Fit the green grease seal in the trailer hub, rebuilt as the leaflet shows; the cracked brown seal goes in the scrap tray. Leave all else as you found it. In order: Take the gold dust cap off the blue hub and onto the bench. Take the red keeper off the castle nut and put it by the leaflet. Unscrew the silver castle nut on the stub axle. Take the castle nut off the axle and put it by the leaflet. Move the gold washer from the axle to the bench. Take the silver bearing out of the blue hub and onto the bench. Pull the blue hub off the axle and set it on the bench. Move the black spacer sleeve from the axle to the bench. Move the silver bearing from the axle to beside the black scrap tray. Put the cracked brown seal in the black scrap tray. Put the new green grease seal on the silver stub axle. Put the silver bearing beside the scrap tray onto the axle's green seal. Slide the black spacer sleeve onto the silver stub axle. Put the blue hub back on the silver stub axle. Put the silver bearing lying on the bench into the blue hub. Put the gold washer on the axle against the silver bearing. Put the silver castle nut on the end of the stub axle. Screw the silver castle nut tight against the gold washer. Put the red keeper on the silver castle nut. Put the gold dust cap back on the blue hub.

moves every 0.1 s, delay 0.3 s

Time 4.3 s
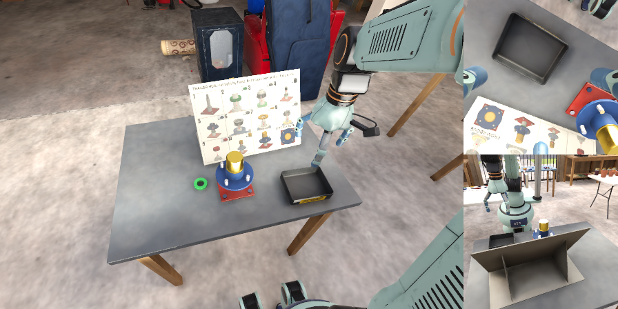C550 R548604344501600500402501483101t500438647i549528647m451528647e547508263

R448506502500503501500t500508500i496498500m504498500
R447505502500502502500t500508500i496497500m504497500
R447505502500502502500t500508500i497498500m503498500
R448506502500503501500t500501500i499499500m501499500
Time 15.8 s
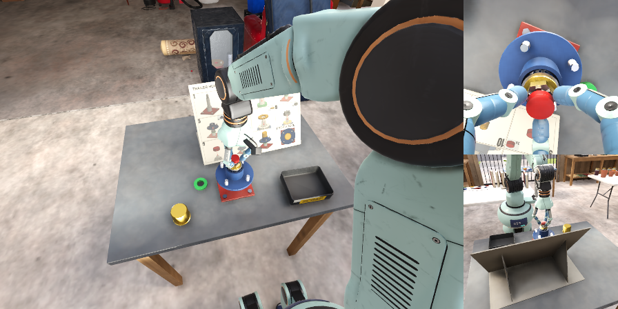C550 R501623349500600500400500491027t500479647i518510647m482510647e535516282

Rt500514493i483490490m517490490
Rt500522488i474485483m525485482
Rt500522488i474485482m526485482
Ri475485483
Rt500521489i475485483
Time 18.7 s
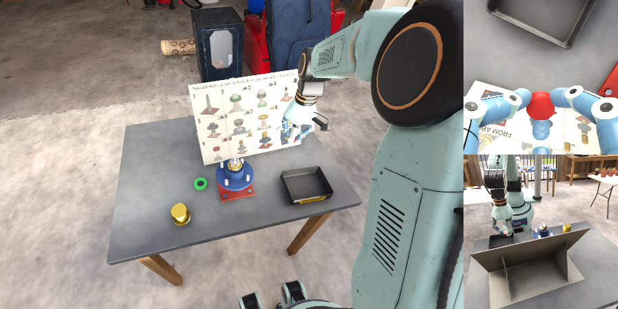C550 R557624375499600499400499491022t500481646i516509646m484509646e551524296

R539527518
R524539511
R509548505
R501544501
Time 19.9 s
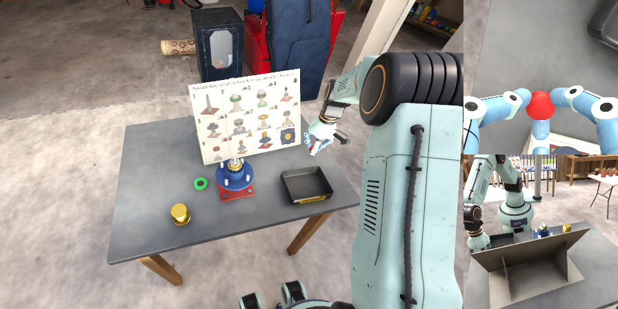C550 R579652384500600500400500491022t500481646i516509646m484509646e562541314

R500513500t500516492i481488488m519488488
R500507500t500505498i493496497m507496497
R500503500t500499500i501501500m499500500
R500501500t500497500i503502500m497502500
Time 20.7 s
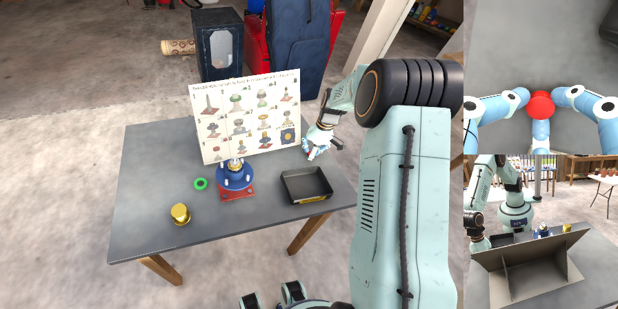C550 R579659384500600500400500491028t500477646i519511646m481511646e562544316

Rt500499500m498501500
hold
R500501500
hold
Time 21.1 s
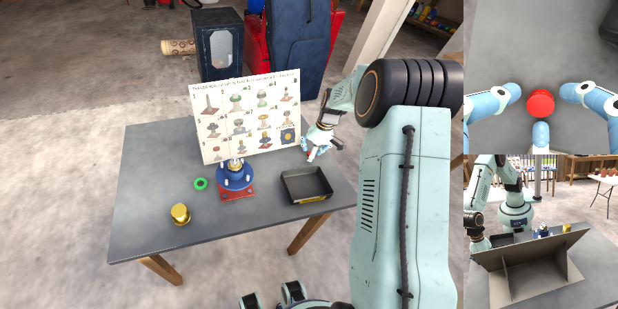C550 R579659384500600500400500491046t500469646i527516646m473516647e562544316

hold
hold
R500485500
R500470500500503500500
R500462499500519500500
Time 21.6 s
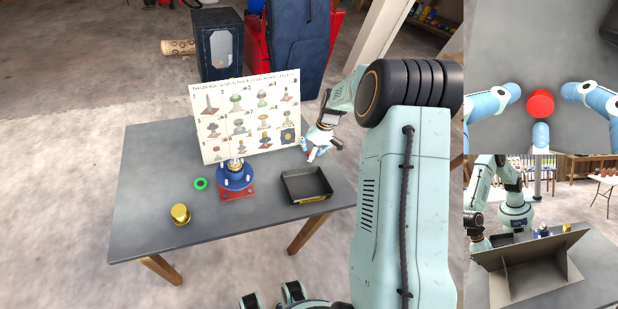C550 R579659384500600500400500491046t500469646i527516646m473515647e562544316

R500460500500537500500
R499459500500548500500
R497461499499551500500
R490467495499552501500
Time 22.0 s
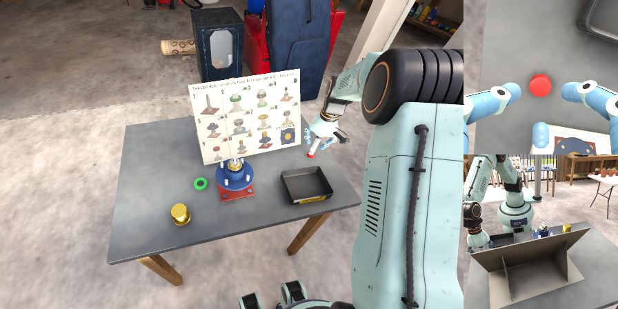C550 R579644384500600500402500519046t500469646i527516646m473515647e561537311

R483472492500552501500
R473479488500552500500
R464485484500552500500
R458490482500551501500
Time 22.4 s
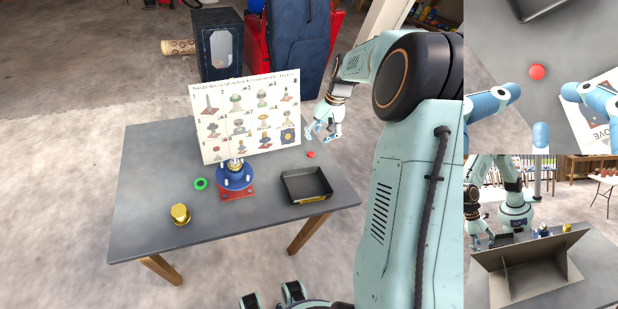C550 R573628382500600500452500588046t500469646i527516646m473515647e558531304

R454492480500552501500
R453493479500553501500
R453493479500553501500
R454493480500552501500
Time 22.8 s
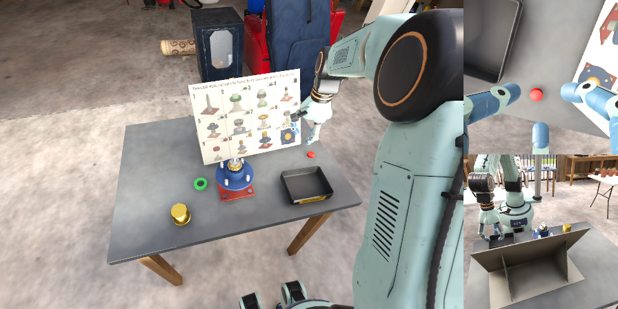C550 R557624375501600500517499599046t500469646i527516646m473515647e551523296

R455493480500551502500
R454493480500552502500
R454493480499552501500
R454493480499551501500
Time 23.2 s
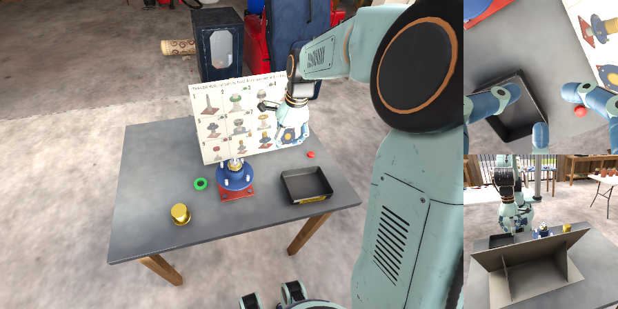C550 R534621364500600501587499549046t500469646i527516646m473515647e544518288

R454493480500552501500
R454493479500552501500
R456495480500550501500
R465508484500540501500
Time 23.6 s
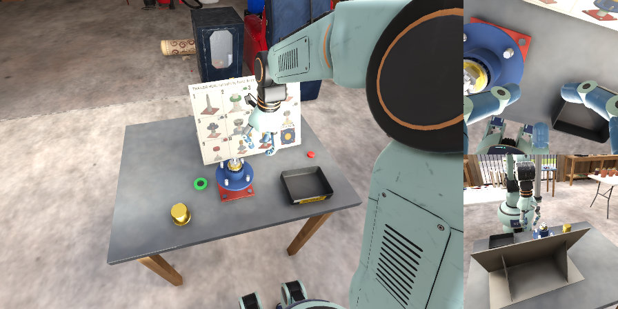C550 R517618357501600500599499483046t500469646i527516646m473515647e540516282

R477523490500528501500
R488526495500515501500
R496521499t500505500i496498500m504498500
R500511500
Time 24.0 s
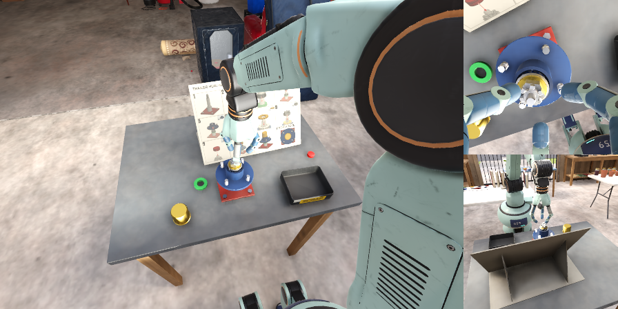C550 R502621350501600501572500431046t500469646i527516646m473515647e535516281

Rt500505500m504498500
R500500500t500505500i496498500m504497500
Rt500505500i496498500m504497500
Rt500505500i497498500m504497500
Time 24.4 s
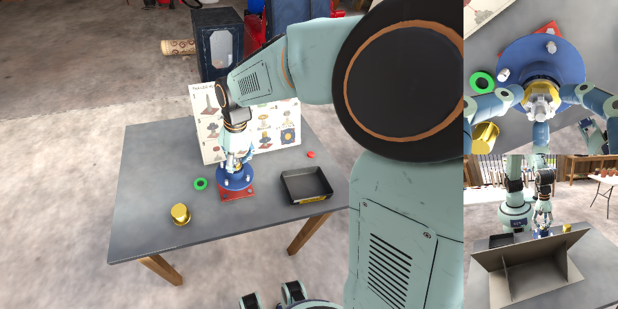C550 R501627349500600500569500428037t500474646i523514646m477513647e534517283

Rt500505500i496498500m504498500
Rt500499500i496498500m504498500
Rt500499500m501500500
Rt500507497i494496497m508496496
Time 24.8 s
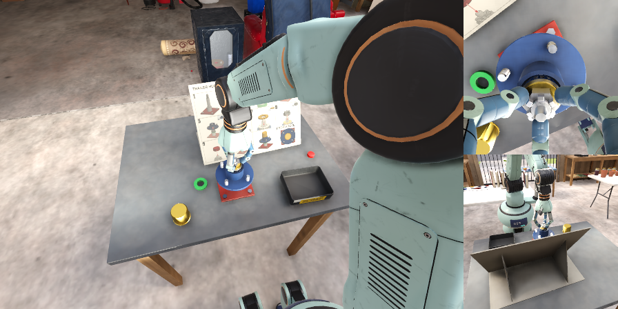C550 R501627349500600501569500428029t500478647i520512646m481511647e534517283

Rt500520491i479488488m522487487
Rt500530483i468481475m534481474
Rt500531481i465480472m536479471
R500500500500499500500
R500500500500492500500
R501499500500483500500
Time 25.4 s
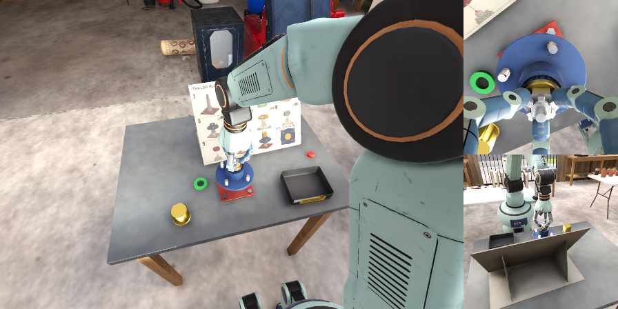C550 R501627349500600501569500428024t500481646i517510645m483510646e534517283

R501499499500474500500t500529482i467479473m536480471
R500499499500466500500m537482472
R500499499500456499500t500530482i471476475m539485472
R500499498500448499500i473474475m541487471
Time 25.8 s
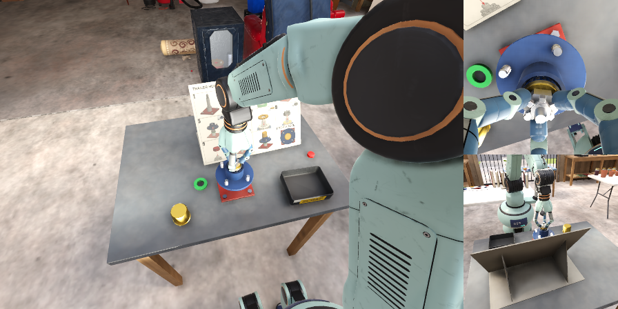C550 R501627349500600501584500446024t500481646i514513645m480506646e534517283

R500499498500445499500i475473475m542488471
R500499498500443500500
R501499500500444500500i470475473
R500499501500444500500i467477472m536482471
